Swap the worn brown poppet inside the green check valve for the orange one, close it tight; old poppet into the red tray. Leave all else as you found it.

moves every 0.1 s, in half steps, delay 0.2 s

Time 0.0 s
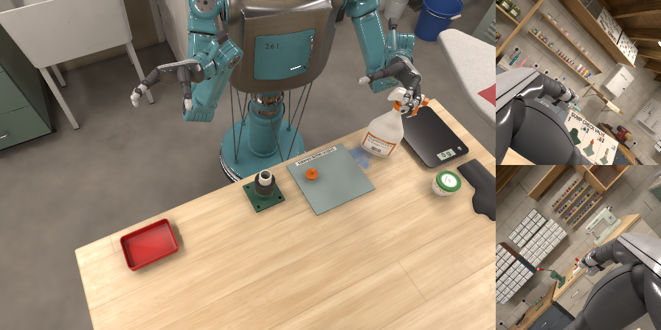C559 R455645374488499401401496512096t515488623i521606624m504606625e462715431 L578649388421499438439519577096t515512623i521394624m504394625e616718470

hold
L501498504502504498500
L502498510503512495500
L504496516506522490500
L505494521510532488500
L506494525509536484500
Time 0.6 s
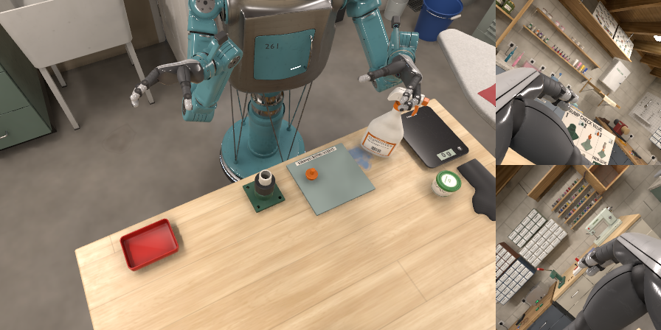C559 R455645374488498401401496512096t515488623i521606624m504606625e462715431 L577649390416504446447519583096t515512623i521394624m504394625e622715471

L506494527508538482500
L504492528506540482500
L504490528506540482500
L502492528504540481500
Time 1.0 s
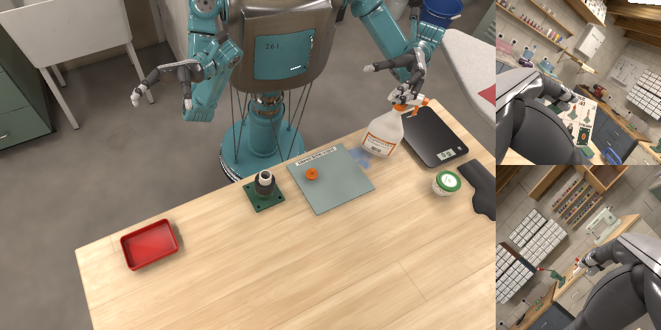C559 R455645374488498401401496512096t515488623i521606624m504606625e462715431 L578648397406518471475519595096t515512623i521394624m504394625e635705473

L502492528502540481500
L502492528502540481500
L500492529500542480500
L500492529498542480500
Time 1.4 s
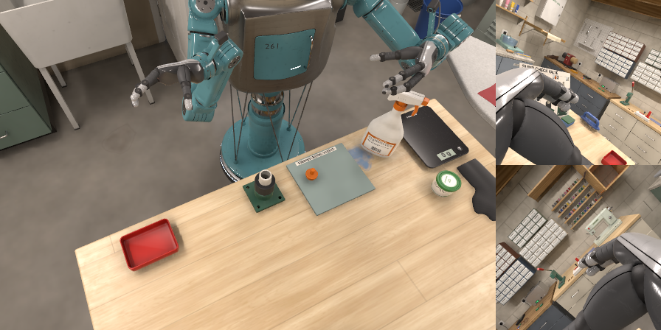C559 R455645374488498401401496512096t515488623i521606624m504606625e462715431 L579647404405532500506518598096t515512623i521394624m504394625e638696469

L502492526496540480500
L501494524496540480500
L499494523494540481500
L499492521492540481500
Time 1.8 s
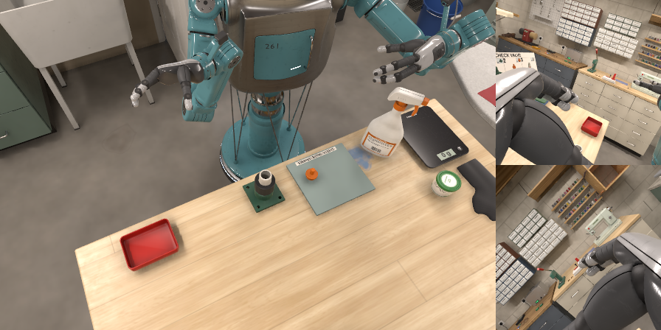C559 R455645374488498401401496512096t515488623i521606624m504606625e462715431 L579646411415545527538517591096t515512623i521394624m504394625e637687462

L500492520490540482500
L500494520490540484500
L500494520488540484500e486454474
L500494520486540485500e495448485
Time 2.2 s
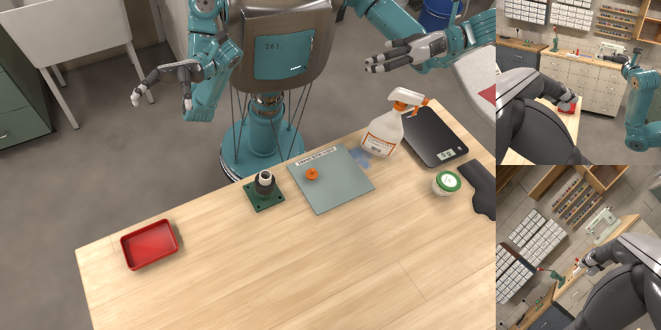C559 R455645374488498401401496512096t515488623i521606624m504606625e462715431 L580645416433558547566516574096t515512623i521394624m504394625e633679455

L500494520486538485500e500444490
L500494520485538487500e498446490
L500494518485540489500e494448491
L500494518483540489500e492450492
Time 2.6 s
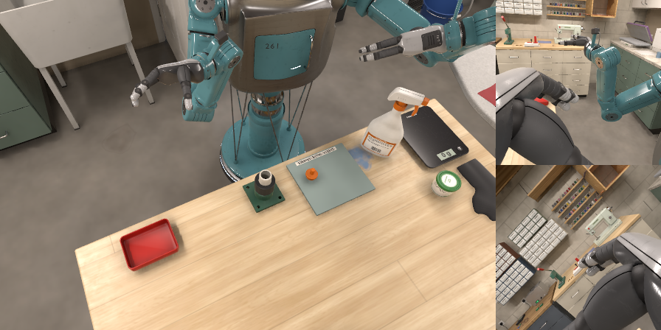C559 R455645374488498401401496512096t515488623i521606624m504606625e462715431 L581644421456570556586514549096t515512623i521394624m504394625e632667452

L501494522481540490500e490456494
L501494522482538492500e493456497
L500494518485536495500e502450508
L502496516487530497500e507450511
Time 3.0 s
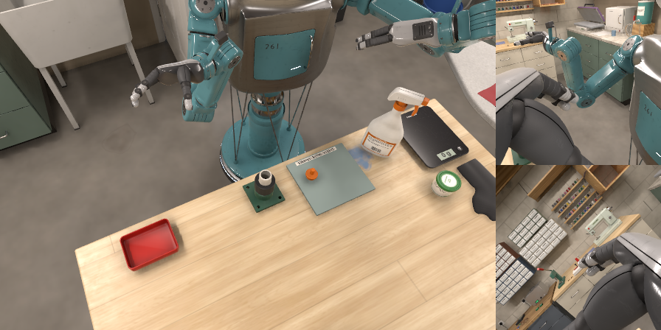C559 R455645374488498401401496512096t515488623i521606624m504606625e462715431 L582644426479580556597512520096t515512623i521394624m504394625e630657451

L503496514489524498500e507458513
L502498508492516500500e504472509
hold
hold
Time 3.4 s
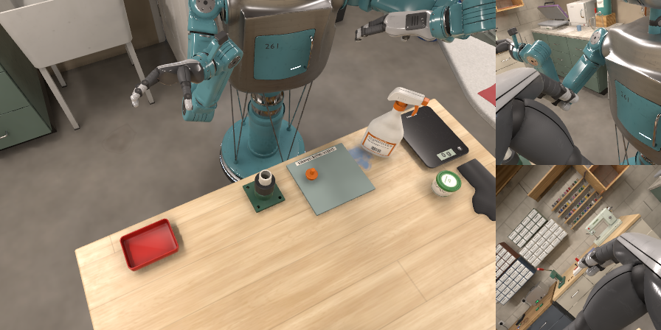C559 R455645374488498401401496512096t515488623i521606624m504606625e462715431 L583643428490585552599511500096t515512623i521394624m504394625e632648453

hold
B501497501
B504490505
B507480510
B511470514
